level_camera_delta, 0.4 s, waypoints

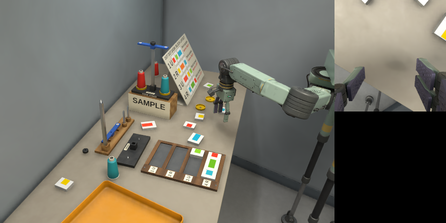R 278 769 1192, 0 100 0, -30 0 95, 72. Base. Camera 859, 1 54 84, 100 -3 0

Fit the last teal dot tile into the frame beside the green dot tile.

R531509617500557499500
